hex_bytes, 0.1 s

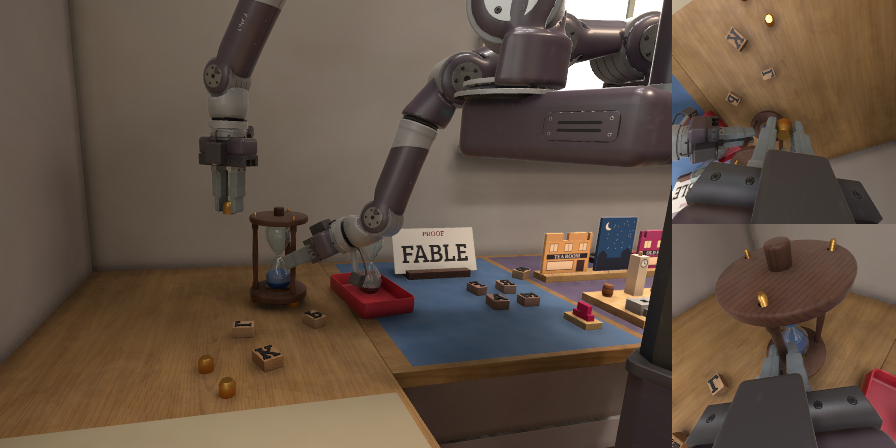R -82 260 857, -76 50 41, 47 0 88, 12. L -194 133 776, -1 100 0, -93 -1 37, 23. Base. Camera 365, 1 21 98, 100 -3 0

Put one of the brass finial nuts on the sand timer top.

800800800800800800FFF6FC7CE7487F87FB5A1CAE800800800
